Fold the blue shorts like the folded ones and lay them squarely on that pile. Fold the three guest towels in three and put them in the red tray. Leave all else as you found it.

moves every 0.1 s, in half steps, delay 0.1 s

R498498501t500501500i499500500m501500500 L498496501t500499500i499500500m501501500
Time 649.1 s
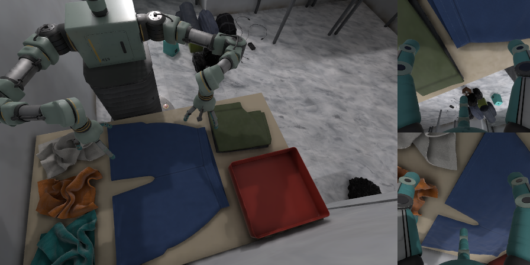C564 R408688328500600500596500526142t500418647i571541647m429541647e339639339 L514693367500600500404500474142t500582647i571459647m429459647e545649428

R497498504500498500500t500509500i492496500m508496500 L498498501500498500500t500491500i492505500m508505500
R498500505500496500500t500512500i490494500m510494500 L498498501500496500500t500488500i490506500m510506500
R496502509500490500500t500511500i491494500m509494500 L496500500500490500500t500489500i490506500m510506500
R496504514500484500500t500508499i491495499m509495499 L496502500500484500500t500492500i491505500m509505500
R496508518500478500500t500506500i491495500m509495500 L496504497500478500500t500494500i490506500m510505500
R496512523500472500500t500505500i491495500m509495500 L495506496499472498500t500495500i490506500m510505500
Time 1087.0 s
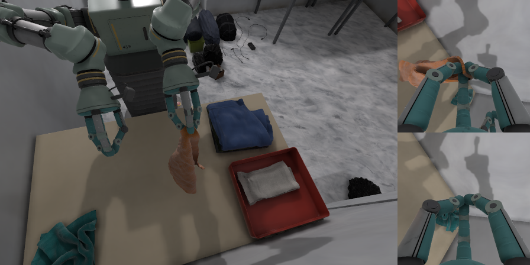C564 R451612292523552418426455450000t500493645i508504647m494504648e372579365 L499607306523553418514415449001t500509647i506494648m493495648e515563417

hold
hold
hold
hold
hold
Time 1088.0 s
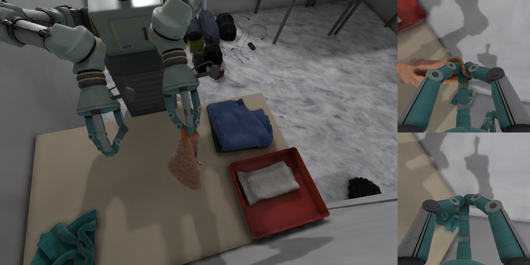C564 R451612292523552418426455450000t500493645i508504647m494504648e372579365 L499607306523553418514415449001t500509647i506494648m493495648e515563417

hold
hold
hold
hold
hold
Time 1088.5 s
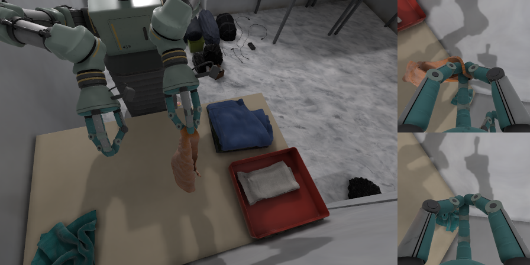C564 R451612292523552418426455450000t500493645i508504647m494504648e372579365 L499607306523553418514415449001t500509647i506494648m493495648e515563417

hold
hold
hold
hold
hold
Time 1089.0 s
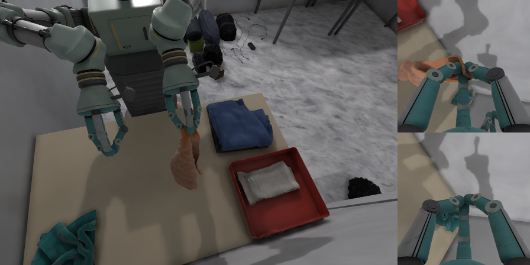C564 R451612292523552418426455450000t500493645i508504647m494504648e372579365 L499607306523553418514415449001t500509647i506494648m493495648e515563417

hold
hold
hold
hold
hold
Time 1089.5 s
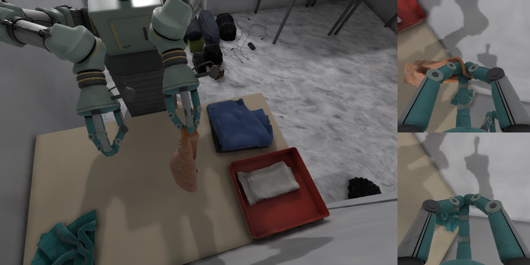C564 R451612292523552418426455450000t500493645i508504647m494504648e372579365 L499607306523553418514415449001t500509647i506494648m493495648e515563417

hold
hold
hold
hold
hold
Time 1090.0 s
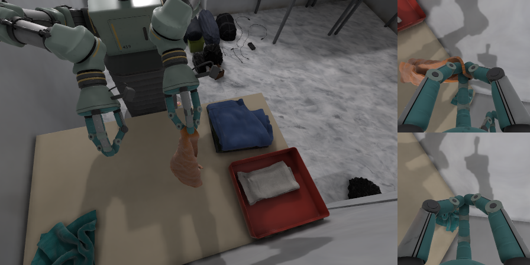C564 R451612292523552418426455450000t500493645i508504647m494504648e372579365 L499607306523553418514415449001t500509647i506494648m493495648e515563417

hold
hold
hold
hold
hold
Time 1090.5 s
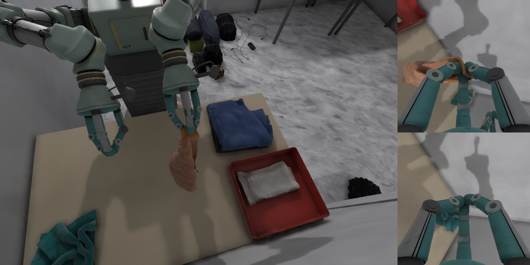C564 R451612292523552418426455450000t500493645i508504647m494504648e372579365 L499607306523553418514415449001t500509647i506494648m493495648e515563417

hold
hold
hold
hold
hold
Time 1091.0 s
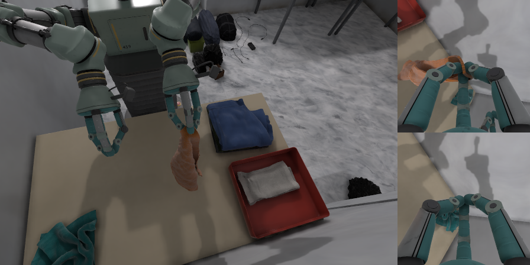C564 R451612292523552418426455450000t500493645i508504647m494504648e372579365 L499607306523553418514415449001t500509647i506494648m493495648e515563417

hold
hold
hold
hold
hold
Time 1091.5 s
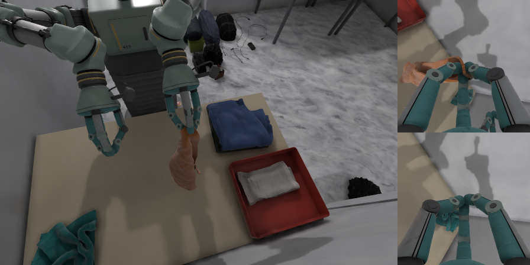C564 R451612292523552418426455450000t500493645i508504647m494504648e372579365 L499607306523553418514415449001t500509647i506494648m493495648e515563417

hold
Rm506497496
hold
Rm506497497
hold
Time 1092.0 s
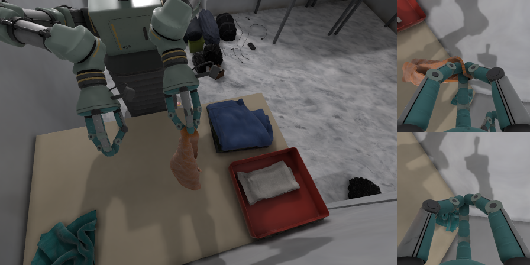C564 R451612292523552418426455450000t500493645i508504647m494504647e372579365 L499607306523553418514415449001t500509647i506494648m493495648e515563417

hold
hold
hold
hold
hold
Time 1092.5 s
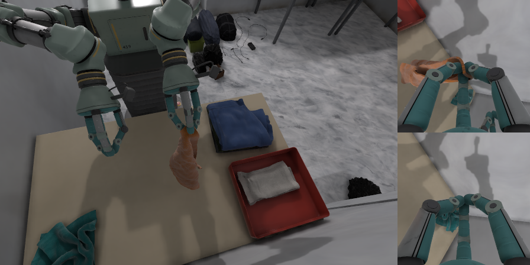C564 R451612292523552418426455450000t500493645i508504647m494504648e372579365 L499607306523553418514415449001t500509647i506494648m493495648e515563417

hold
hold
hold
hold
hold
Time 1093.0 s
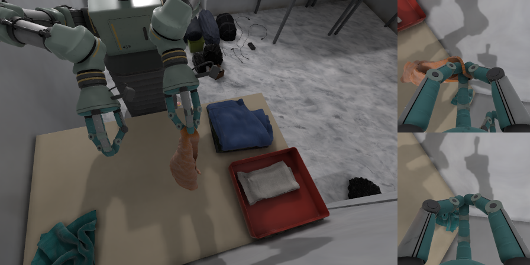C564 R451612292523552418426455450000t500493645i508504647m494504648e372579365 L499607306523553418514415449001t500509647i506494648m493495648e515563417

hold
hold
hold
hold
hold
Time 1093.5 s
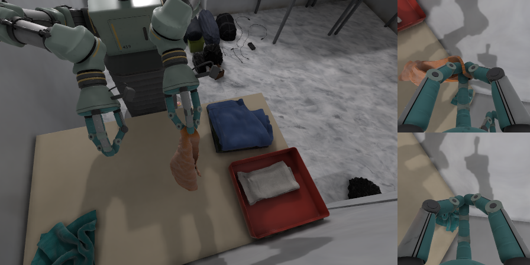C564 R451612292523552418426455450000t500493645i508504647m494504648e372579365 L499607306523553418514415449001t500509647i506494648m493495648e515563417

hold
hold
hold
hold
hold
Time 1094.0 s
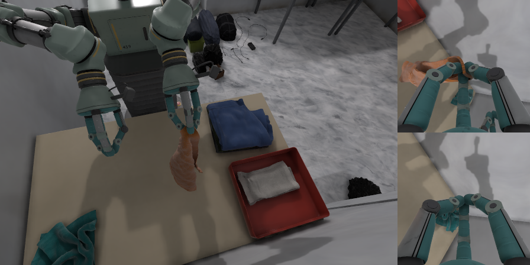C564 R451612292523552418426455450000t500493645i508504647m494504648e372579365 L499607306523553418514415449001t500509647i506494648m493495648e515563417

hold
Ri494497497
hold
hold
Ri494498497
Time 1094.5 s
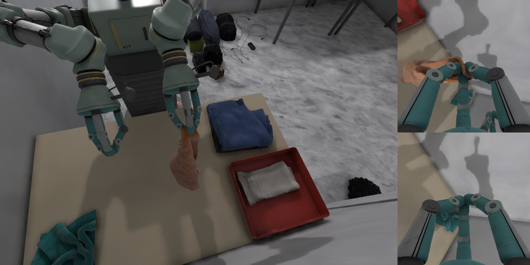C564 R451612292523552418426455450000t500493645i508503647m494504648e372579365 L499607306523553418514415449001t500509647i506494648m493495648e515563417

hold
hold
hold
hold
hold
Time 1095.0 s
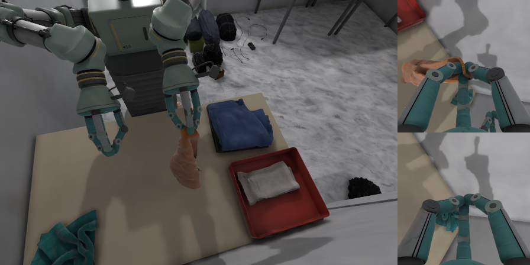C564 R451612292523552418426455450000t500493645i508503647m494504648e372579365 L499607306523553418514415449001t500509647i506494648m493495648e515563417

hold
hold
hold
hold
hold
